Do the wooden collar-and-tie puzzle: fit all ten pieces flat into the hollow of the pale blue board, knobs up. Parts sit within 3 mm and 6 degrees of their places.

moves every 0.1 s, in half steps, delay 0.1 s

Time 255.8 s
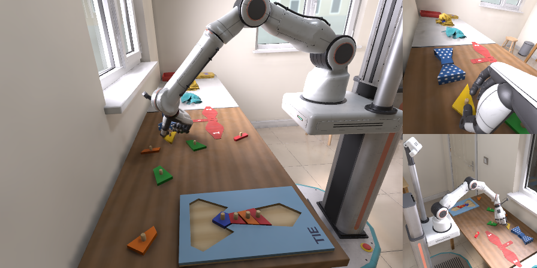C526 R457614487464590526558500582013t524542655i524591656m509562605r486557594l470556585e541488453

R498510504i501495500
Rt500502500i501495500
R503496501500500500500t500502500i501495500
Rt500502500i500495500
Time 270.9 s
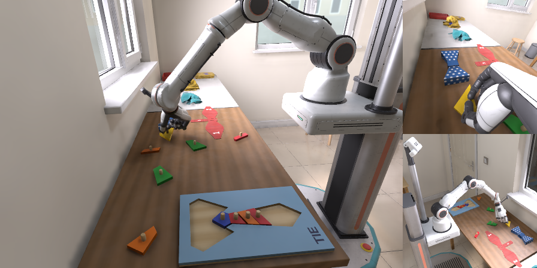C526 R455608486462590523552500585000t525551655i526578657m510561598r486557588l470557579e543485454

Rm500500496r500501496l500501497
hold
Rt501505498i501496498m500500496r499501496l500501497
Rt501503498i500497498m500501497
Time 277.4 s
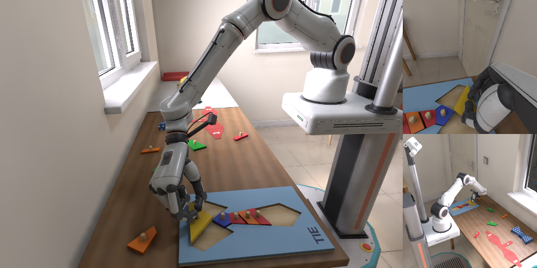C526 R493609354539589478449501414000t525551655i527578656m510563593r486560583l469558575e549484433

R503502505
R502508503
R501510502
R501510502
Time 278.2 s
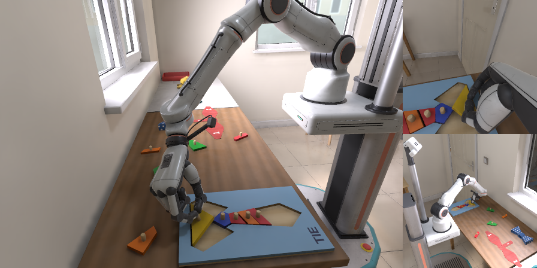C526 R493612355540589477448502415000t525553654i527575655m510563593r486560583l469558575e548486433

Rt500503499
hold
Rm499500501r500500501l501500501
R504492500m499500502
R504482500r500500502l501500502
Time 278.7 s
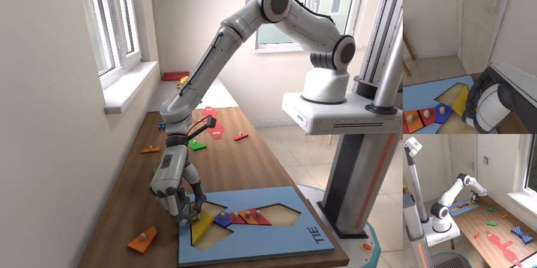C526 R492612355540589477448502415000t525554653i527574655m509562593r486559583l469558575e548486433

R503476501t500502500i500498500
R501476502i500497499r499500500l501500500
R502484503t500503499m500500499r500500498l500500499
Rt500504499i501496499m500501498r500501497l500501498
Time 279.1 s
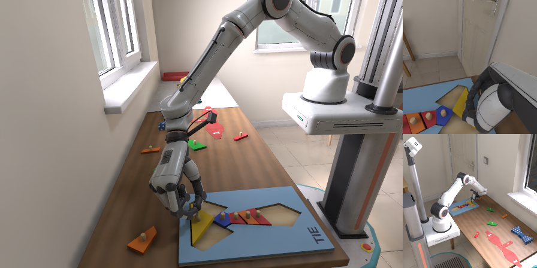C526 R493609354540589477448502415000t525555653i527574655m509562595r486559585l470558577e550483433

Ri501495498m500501497r500501497l500501497
Rt501505498m500501497r500501497
R501496502
R501486502t500500499i500501499m500500502r500500502l501499502
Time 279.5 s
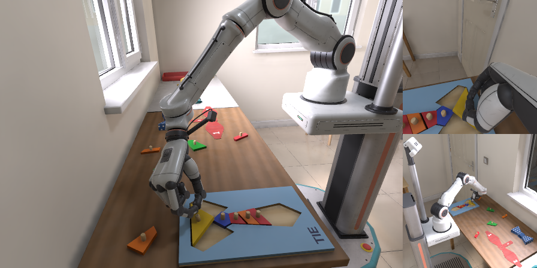C526 R493607355540589477448502415000t525556654i527573655m509563592r486560582l469559574e550483433

R501478502t499490502i498512501m500497506r500500505l501498505
R501478502502502499500t500485502i498516501m500499512r500497511l501498509
R502484503501506497500t500486502i498516501m500499507l501498508
R501488509502516496500t500492500i499510500m500500504
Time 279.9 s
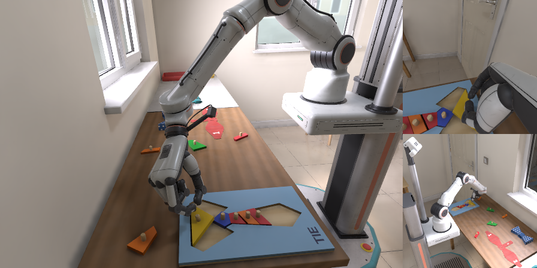C526 R493604355540589478448502415002t524548655i526583656m509561597r486559586l470556579e551481434

R499494514505526493500i499505500m500500503r500500503
R500498516506536490500l500500501
R499498519507542489500m500501504l500500501
R500498521507542489500t500501500
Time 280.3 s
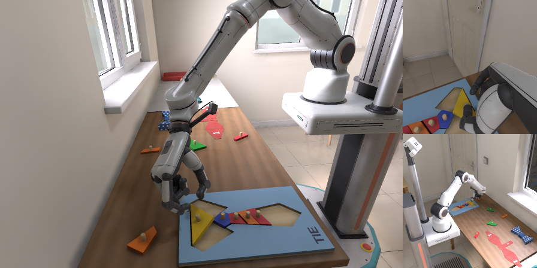C526 R492603357540587472432508427016t524540655i524593656m509561603r486557593l470555584e554476435

R499498522505540488500
R498500517503534489500
R500500512503524494500
R501506506502512496500
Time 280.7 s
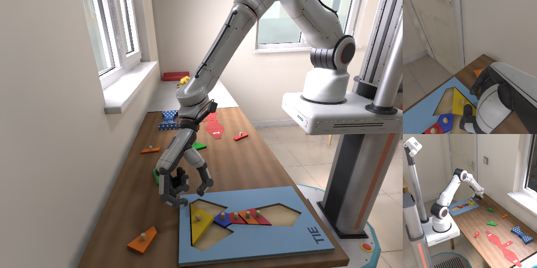C526 R491603360539584463415517450015t524541655i524593656m509562605r486557594l470555585e557471436

R502512503
R502510503
hold
hold
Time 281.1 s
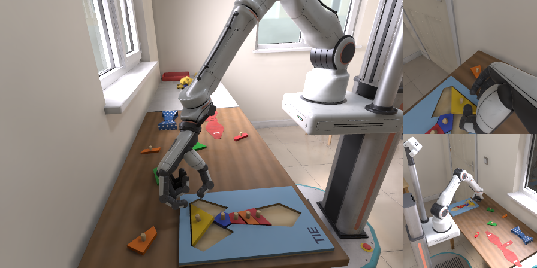C526 R491605361539584462413520455015t524541655i524593656m509562605r486557594l470555585e557471436

hold
R503502494500500504500
R505508485500500507500
R511518475499500510500
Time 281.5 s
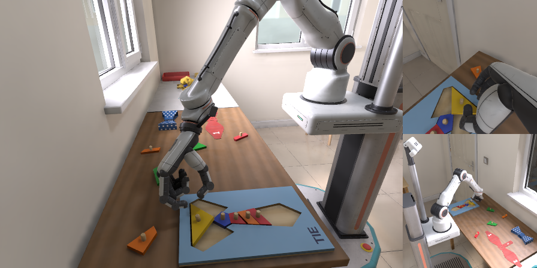C526 R492606360537585462412518455015t524541655i524593656m509562605r486557594l470555585e557471435

R513526470500500512500t500502500i500498500
R512528477501500509500t500504500i500496500
R511522487
R505510497498502501500t500503500i500496500
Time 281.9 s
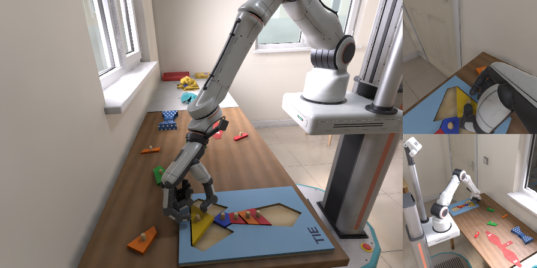C526 R493612354531587462412512455012t524544655i524591656m509562605r486557594l470555585e557474431

Rt500502500i500496500
Rt500502500i500496500
Rt500502500i501496500
Rt500503500i501495500
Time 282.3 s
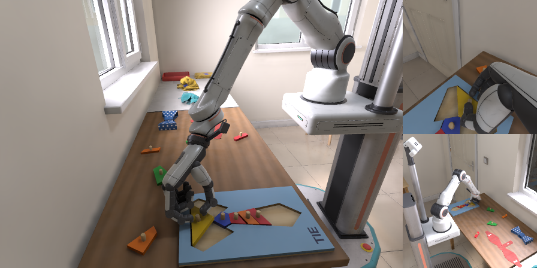C526 R494613354531587461411512455007t524546655i525587657m509562605r486557594l470555585e557474430

R503496501t500503500
R503490501t500504500i500495500
R501482502t500504500i500495500
R501470502t500504500
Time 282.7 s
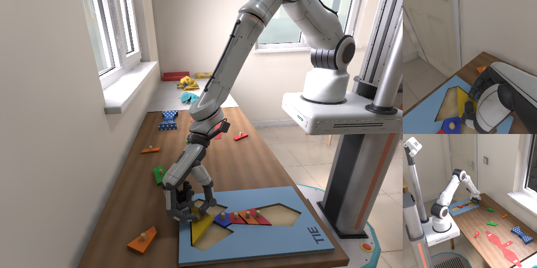C526 R494612354531587461411512455001t524550655i526582657m509562605r486557594l470555585e557474430

R501462502t500504500i501495500
R501468502t500504500i501495500
R501480502t500504500
R503490501t500504500
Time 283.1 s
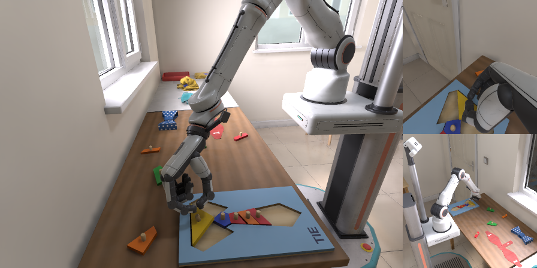C526 R493605354531587461411512456000t524555655i527576657m509562605r486557594l470555585e560470432

Rt500500499
Rt500503498i500497498m500500499r500500499l501500499
Rt501505497i501494497m500499495r500500496l501501496
R501496502t501506497i501494496m500500497r500500497l501500497
R493492495t500500498i500500498m500500498
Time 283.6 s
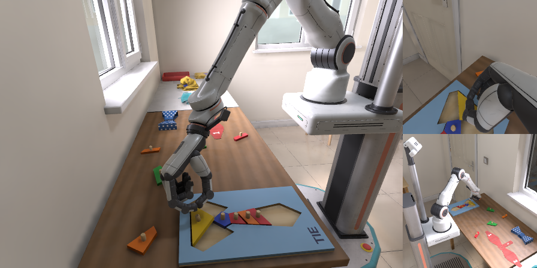C526 R494605354531587461411512455000t524557654i527574656m509562604r486557592l470556583e560469432

R482484485t500490502i498511500m500500502r500500502l500500502
R468472468t500484501i498516500m500500503r500500503l500500503
R455462454t500485502i498517501
R449458451
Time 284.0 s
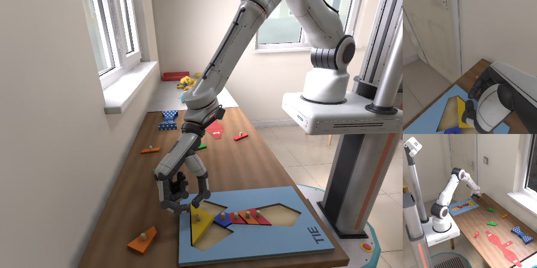C526 R489601350531587461411512455002t524549655i526583656m509562604r486557592l470556583e560471431

R449458451t500498500
R461468465t500500499
R475478477
R491488492
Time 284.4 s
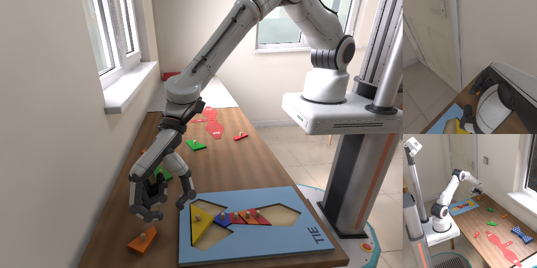C526 R479594340532587462412512455015t524541655i525593656m509562605r486557593l470556584e558476428

Ri500499500
hold
hold
R508502509
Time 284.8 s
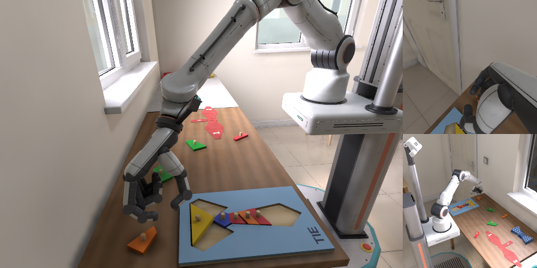C526 R477593338531587462411512455015t524541654i525593656m509562605r486557593l470556584e557476427

R515510522499500498500
R522518538501500497500
R529524550500500496500
R535528556500500496500
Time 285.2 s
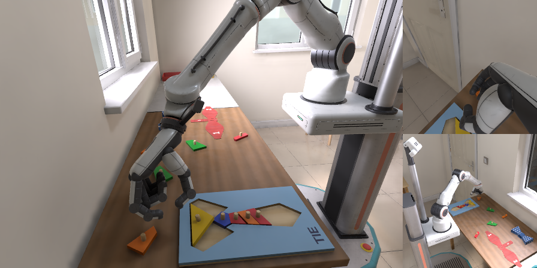C526 R480595342532587462411513455015t524541654i525592656m509562605r486557593l470556584e558475429

R538530559499500494500
R535528556499498494500
R534528554501498495500
R526522541
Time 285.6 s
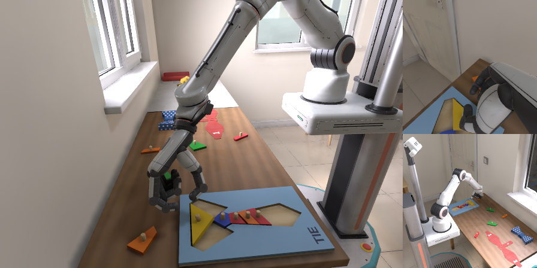C526 R487602355535585461412516455015t524541654i525592656m509562605r486557593l470556584e558472433

R518512527501500497500
R510504513
hold
hold
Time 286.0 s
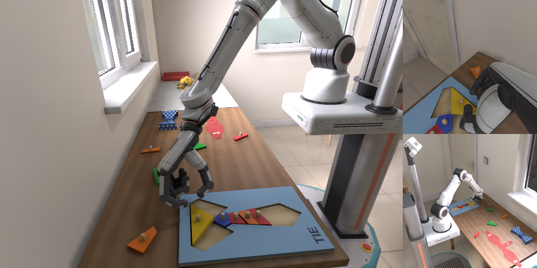C526 R491605361537585461412517455015t524541654i525592656m509562605r486557593l470556584e557471436

hold
R503502498
R505506493500500504500
R506510483501500509500
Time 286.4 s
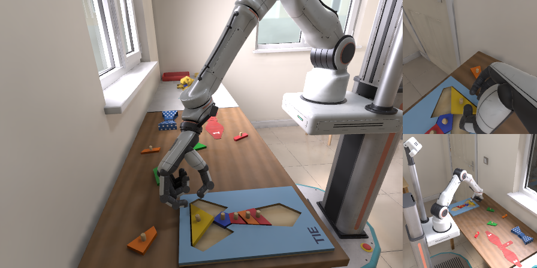C526 R491606361537585462412518455015t524541654i525592656m509562605r486557593l470556584e557471435

R508516477499500510500
R510524478499500510500
R511526482500500507500t500502500i500497500
R509520488t500504500i500495500
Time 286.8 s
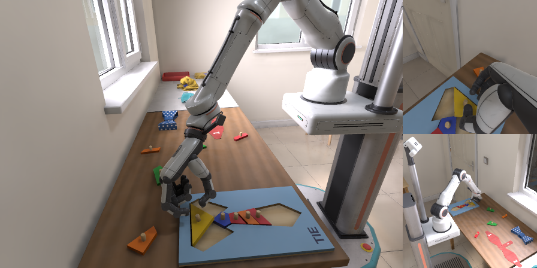C526 R492610356531587462412512455015t524541654i525592656m509562605r486557593l470556584e558473432

R505512493t500504500
R503504498t500503500i500495500
R503500501t500502500i500495500
Rt500502500i501495500
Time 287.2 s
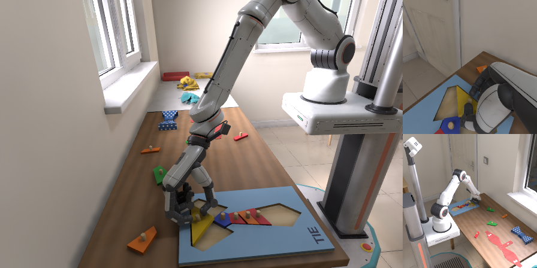C526 R493613354530587462411511455009t524545654i525588656m509562605r486557593l470556584e557475430

Rt500503500i501495500
Rt500503500i501495500
Rt500504500i500495500
R501490502t500504500i500495500
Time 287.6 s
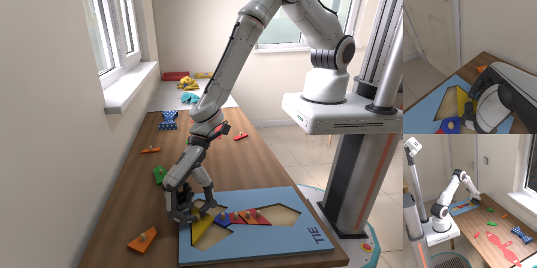C526 R494613354530587462411511455003t524548655i526582657m509562605r486557593l470556584e557475430

R501482502t500504500i500495500
R503470501t500500499i500498499
R503464501t501503498i501496497m500500497r500500497l500500497
R501466502t501504498i501495497m500500495r500500496l501500496
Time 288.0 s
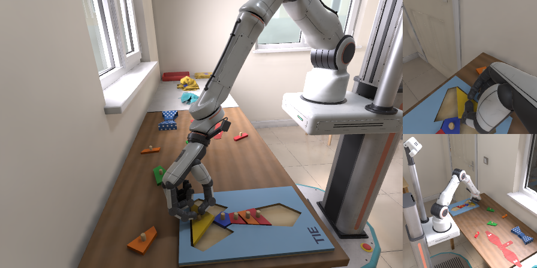C526 R494610354530587461411511455000t524551655i526578658m509562605r486557593l470556584e558473431

R502478503t501506498r500500496
Ri501495498m500500495r499500496l501501496
Rt501507497i501494497m500500496r499500496
Rm500500496r500500496l501501497
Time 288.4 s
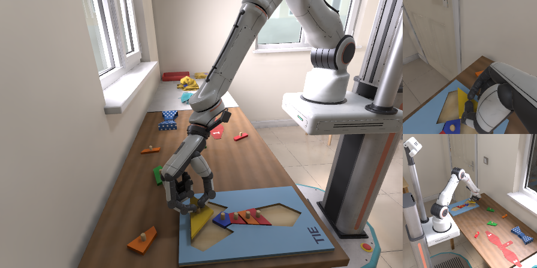C526 R493605354530587461411511455000t524550655i526577657m509562600r486557589l470556581e560470432

Rm500500496r500501496l500501497
Rt501507497m500500496r500501496l500501497
R494498506498500501500m500500496r500501496l500501497
R484498512t501508497i501493497m500500496r500501497l500501497
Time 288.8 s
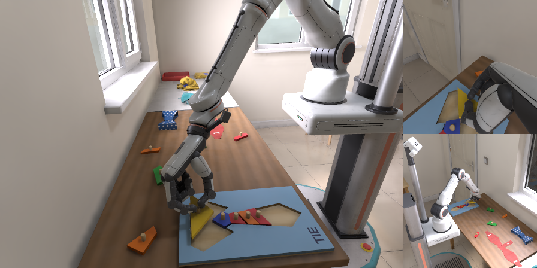C526 R494606354530587462411511455000t524551655i526577657m510562594r486558584l470557576e560470432

R465500523498500504500m500501497r499501497
R451502531494500506500r499502498l500501498
R440504537493500504500m500502498l500501499
R432506542494500506500r500502499
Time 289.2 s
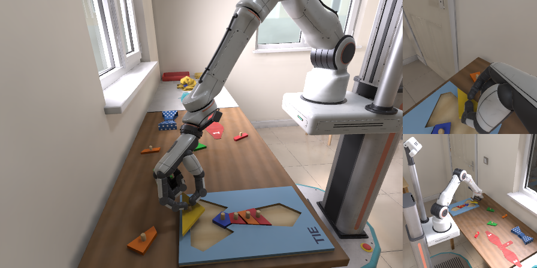C526 R486606358528587460411508455000t524551655i526578658m510563590r486559580l469559573e557472434

R429504541492500507500
R431504540492502507500
R435508540494502506500
R444512535494502506500
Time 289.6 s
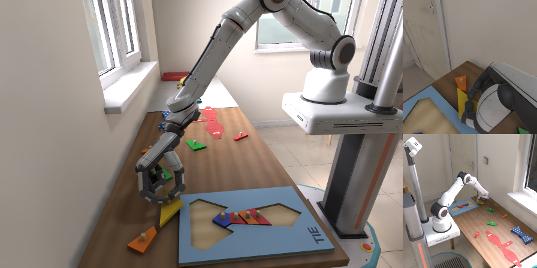C526 R470608366525586455411502454000t524551655i526578658m510564589r486560580l469559572e549480440

R465520523
R484524512
R497522502
R501518502
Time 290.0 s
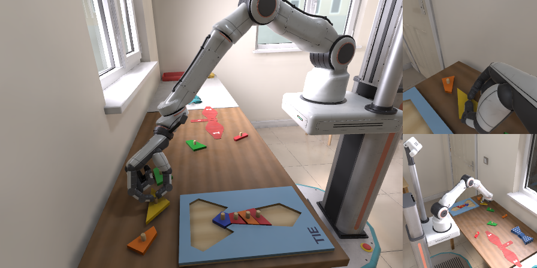C526 R462612371524585453411499454000t524551655i526578658m510564589r486561580l469559572e544487443

R503508501498500501500
hold
hold
Rt500506497i501495497
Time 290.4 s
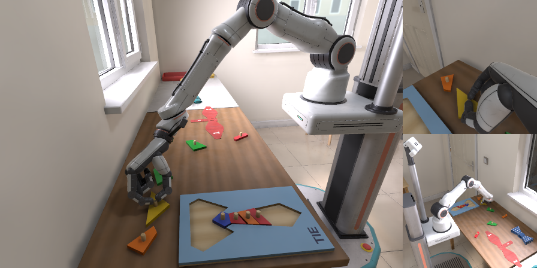C526 R461615371523585452411499454000t525551655i526577657m510564589r486561580l469559572e543489443

R503500501t500502499i500498499
Rt500499500i500501500
Rt500498500
Rt500498500i500503500
R504496502t500497500i499503500
R504486502t500495500i499508500m500499503r500499502l500499502
R503474501t500490500i499512500m500499508r500496504
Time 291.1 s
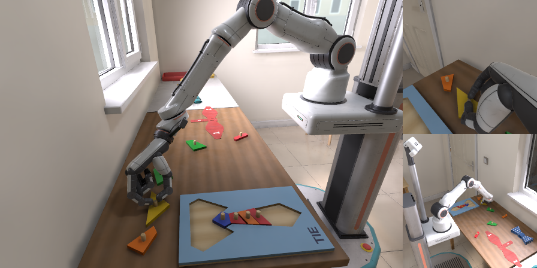C526 R462615371523585453411499454002t525549655i526580657m510564589r486561580l469559572e543489442

R513456499501498502500t500492500i499511499m499499508r500497508l501497507
R532442495503496501500t500497500m499500509r500499506l501499504
R565450488505490501500m499500508r500500504l501498507
R593470481506484503500m500499507r500500503l501499506
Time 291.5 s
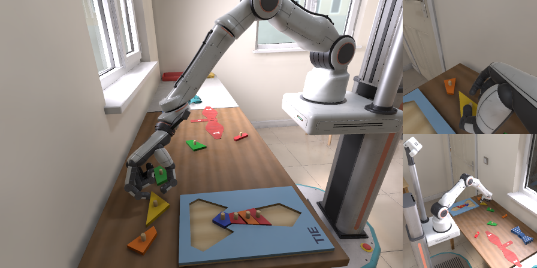C526 R464607371523585453411498454016t525540655i525592656m509563597r486557587l469557578e547482443

R609486477506480503500i500499500m500500503r500500503
R613494476507480500500i500499500m500500502r500500503
R612498477507480500500m500500502r500500503l501500502
R606500480505482501500r500500503
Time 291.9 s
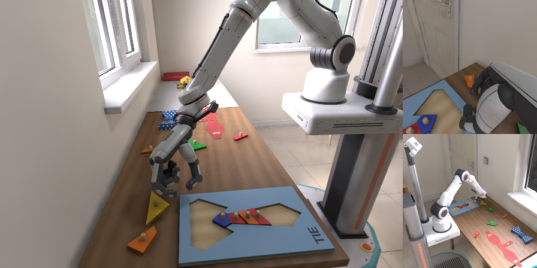C526 R486603366526588461418499443015t525541655i525592656m509562603r486557590l470556584e556470440

R588502484505486501500r500500503
R565506488503488501500
R535514493502492499500
R513520499
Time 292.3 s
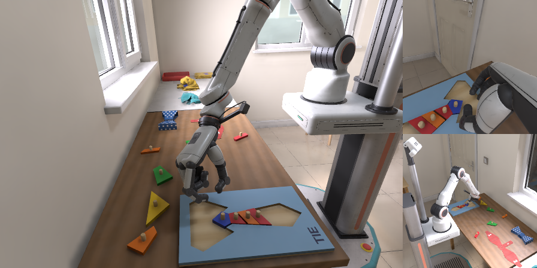C526 R505603363527591467424499435014t525542655i525592656m509562605r486557594l470556585e563464437

hold
R501502502
hold
hold
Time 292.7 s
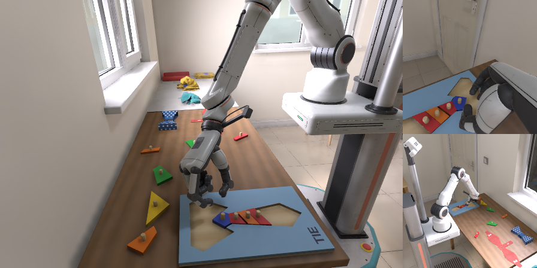C526 R507606363528590468425500434014t525542655i525592656m509562605r486557594l470556585e562465436

R505504493
R509514483
R513526474500498500500
R514534471t500502500i500497500
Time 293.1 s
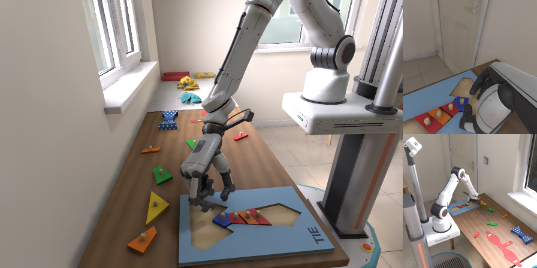C526 R508609360529590468425500434014t525542655i525592656m509562605r486557594l470556585e562466435

R512532477t500505500i501495500
R509520488
R505508497i501495500
R503502501t500502500i500495500
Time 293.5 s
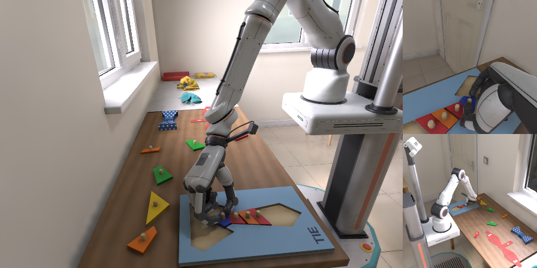C526 R510615355529590469426501433008t525546655i526588657m509562605r486557594l470556585e560471430

Rt500502500i500495500
Rt500503500i500495500
Rt499503500i500495500
Rt500504500i501495500
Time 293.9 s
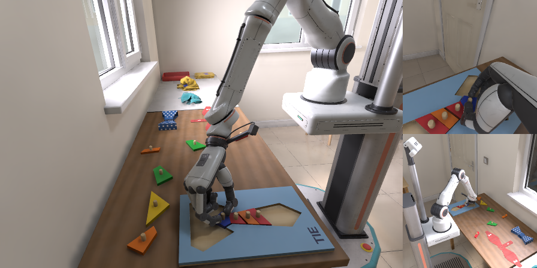C526 R510616355529590469426500433003t525548655i526582657m509562605r486557594l470556585e560472430

Rt500504500i501495500
Rt500500499i500499499
Rt500503497i500497497m500500498r500500498l500500498
Rt501505496i501495496m500499495r500500496l500500496
Rt501506497i501494497r500500496l501500496
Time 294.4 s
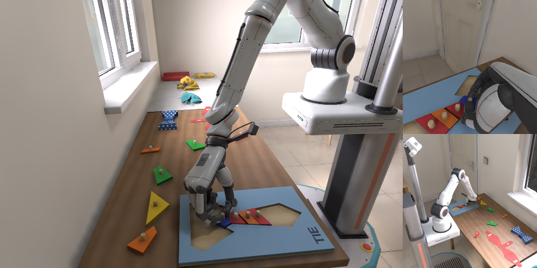C526 R510615355529590468426500433000t524550655i526580657m509562605r486557594l470556585e560472430

Rt501506498m500500495r500500496l501501496
Rm500500495r500500496l501501496
R505498501i501494498r500500496
R510500501500502500500m500500496r500501496l500501497
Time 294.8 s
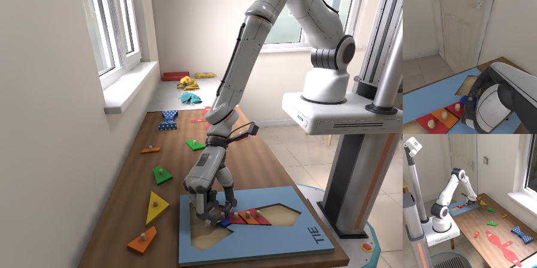C526 R510615355529590468426500433000t525551654i526579656m509562598r486557588l470556580e560472430

R508500502m500500496r500501496l500501497
hold
Rm500500496r499501496l500501497
hold
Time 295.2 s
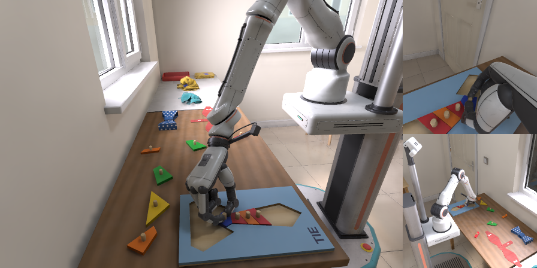C526 R511616355529590468425500434000t525551654i526579656m509562593r487558583l470558576e560471430

Rm500501497r499501497l500501497
hold
Rt501505498i501496498m500501499r500501499
Rt500502499i500498499m500500501r500500501l500500501
Rt500499500i500501500m500499501
Rt500498500i500501500
R501500502t500498500i500502500
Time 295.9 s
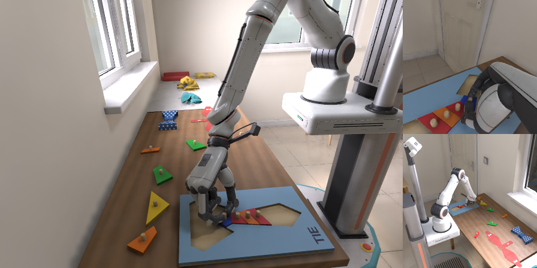C526 R511616355529590468425501434000t525550654i526580657m509562591r486559581l469559573e560471430

Rt500498500i500502500
R501496502t500495500i499508500m500500502r500499502l501499502
R503484501t500490501i499511500m500500508r500499506l500500504
R501472502t500493500i499509500m500500509r500499505l501498507
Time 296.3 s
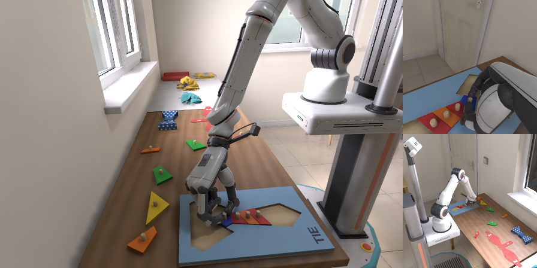C526 R511616356529590468425501434006t524546654i526585657m509562592r486558582l469558575e560471430

R492454507501502502500t500497500i499504500m500500509r500502507l500499505
R480444514500504500500i499501500m500500507r500501505
R454450524499510498500r500501505l500500502
R427468537499516498500m500501503l501500502
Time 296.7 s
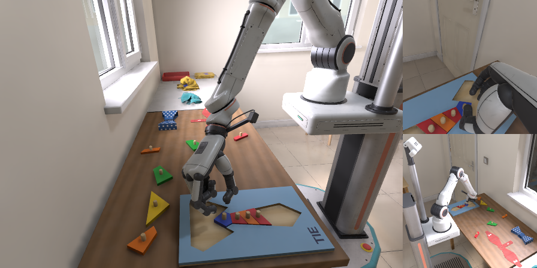C526 R507606357527590467423500436015t524541654i525592657m509561603r486559590l469557580e563466433

R410484545497518499500r500499502l501500502
R403492549497520499500r500499502l501500502
R404498550500522500500l500499501
R403498549498522501500l500499501
